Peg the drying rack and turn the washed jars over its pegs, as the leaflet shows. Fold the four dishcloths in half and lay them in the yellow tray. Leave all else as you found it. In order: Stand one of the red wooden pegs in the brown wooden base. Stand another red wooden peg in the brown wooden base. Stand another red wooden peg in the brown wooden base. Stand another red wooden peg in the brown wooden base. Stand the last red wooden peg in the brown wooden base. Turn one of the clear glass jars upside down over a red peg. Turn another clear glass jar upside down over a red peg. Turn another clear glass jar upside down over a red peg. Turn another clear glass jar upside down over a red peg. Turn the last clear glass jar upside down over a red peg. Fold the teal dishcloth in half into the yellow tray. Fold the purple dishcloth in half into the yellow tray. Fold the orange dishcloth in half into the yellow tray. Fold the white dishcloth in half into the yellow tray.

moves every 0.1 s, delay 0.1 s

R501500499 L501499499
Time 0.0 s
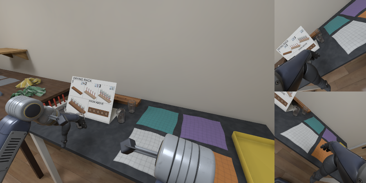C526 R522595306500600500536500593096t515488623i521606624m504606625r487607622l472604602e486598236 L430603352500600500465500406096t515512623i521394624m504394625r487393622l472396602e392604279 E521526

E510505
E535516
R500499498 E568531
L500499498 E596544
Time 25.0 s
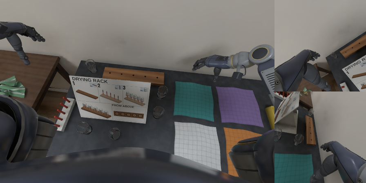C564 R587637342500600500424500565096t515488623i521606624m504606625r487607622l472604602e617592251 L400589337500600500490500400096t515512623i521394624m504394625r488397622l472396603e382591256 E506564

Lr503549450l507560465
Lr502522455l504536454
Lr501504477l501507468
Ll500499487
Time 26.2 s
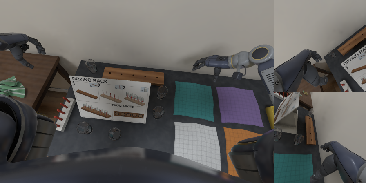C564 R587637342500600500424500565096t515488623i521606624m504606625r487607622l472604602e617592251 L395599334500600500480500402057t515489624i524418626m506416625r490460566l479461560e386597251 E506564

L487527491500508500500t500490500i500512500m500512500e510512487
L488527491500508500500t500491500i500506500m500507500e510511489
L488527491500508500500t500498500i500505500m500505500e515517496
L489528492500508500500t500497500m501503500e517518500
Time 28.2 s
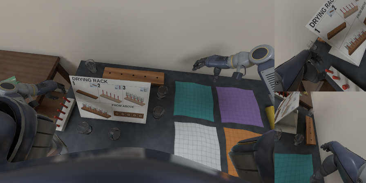C564 R587637342500600500424500565096t515488623i521606624m504606625r487607622l472604602e617592251 L386664323500600500442500418028t515474624i524432626m506431625r490460566l479461559e420625250 E506564

hold
hold
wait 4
L500499498
hold
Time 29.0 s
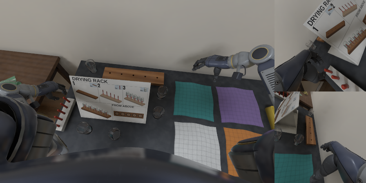C564 R587637342500600500424500565096t515488623i521606624m504606625r487607622l472604602e617592251 L386666323500600500442500418028t515474624i524432626m506431625r490460566l479461559e420625250 E506564

hold
L499503499
L499507499
L499511499
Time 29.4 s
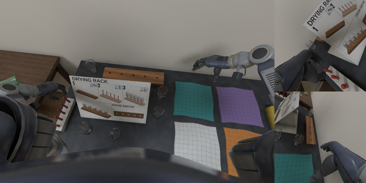C564 R587637342500600500424500565096t515488623i521606624m504606625r487607622l472604602e617592251 L386666322500600500442500418028t515474624i524432626m506431625r490460566l479461559e420625249 E506564

L499514499501500500500
L499514499
L499514499
L499512499
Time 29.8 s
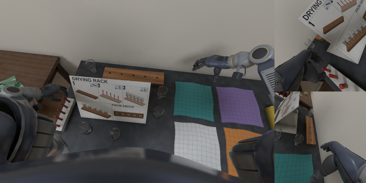C564 R587637342500600500424500565096t515488623i521606624m504606625r487607622l472604602e617592251 L386671322500600500442500418028t515474624i524432626m506431625r490460566l479461559e421625250 E506564

L500508499
L500504499
hold
hold
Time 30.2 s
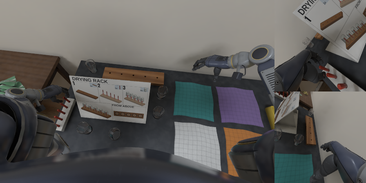C564 R587637342500600500424500565096t515488623i521606624m504606625r487607622l472604602e617592251 L385676322500600500442500419028t515474624i524432626m506431625r490460566l479461559e421625250 E506564

Lt500496500i500505500m500504500
Lt500495500m500505500
Li500506500m500505500
Lt500496500i500506500m500505500
Lt500496500i500506500m500505500
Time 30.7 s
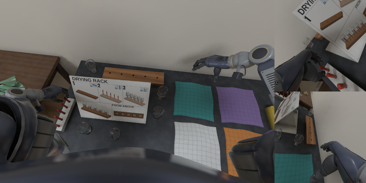C564 R587637342500600500424500565096t515488623i521606624m504606625r487607622l472604602e617592251 L385676322500600500442500418019t515470624i524437626m506436625r490460566l479461559e421625250 E506564

Lt500496500i500506500m500505500
Lt500496500i500506500m500505500
Lt500496500i500506500m500505500
Lt499496500i500506500m500505500
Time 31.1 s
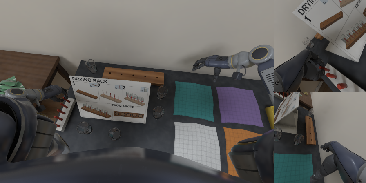C564 R587637342500600500424500565096t515488623i521606624m504606625r487607622l472604602e617592251 L385676322500600500442500418007t516466624i524444626m506442626r490460566l479461559e421625250 E506564

Lt500494498i499504498m500503498
Lt502480493i497509496m500508495r500499498l500500498
Lt504469485i496513493m499514491r500500497
Lt504467483i496515492m499516490r500500497l501500497
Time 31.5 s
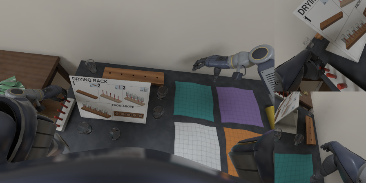C564 R587637342500600500424500565096t515488623i521606624m504606625r487607622l472604602e617592251 L385676322500600500442500418002t515463624i524448625m506444625r490460566l479461559e421625250 E506564

Li496516493m498519490r500500497
Lt502476488i496509496m501516492r500500497l501499498
Lt504487493i497510495m501506497r500500497l501499498
Lt504490495i499510495m501505498r500500497l500500498
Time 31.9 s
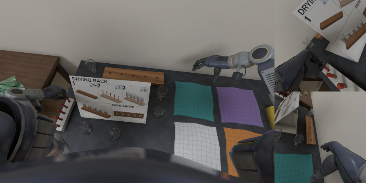C564 R587637342500600500424500565096t515488623i521606624m504606625r487607622l472604602e617592251 L385676322500600500442500419000t514448618i521452624m504453621r490460562l479461556e421625250 E506564

Lt503497499i499506498m503501500l500500498
Lt502496499m501502500r500499497l500500498
L499500498t503492496i498509496m501505498l500499498
L498499497t503491495
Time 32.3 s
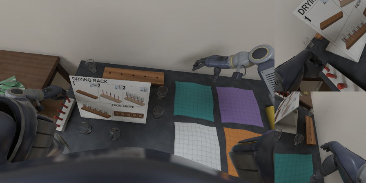C564 R587637342500600500424500565096t515488623i521606624m504606625r487607622l472604602e617592251 L385676322500600500442500418000t515447619i523452624m505452622r490460559l479460553e421625250 E506564

L496499497t503487493i497512494m500508496r500499499l500499499
L495499496t502493497i498509496m500504498r500499499l500499499
L494499495t501498500i499506498m500502500
L493499494t501494498i498508497m499503499r499499499l500499499
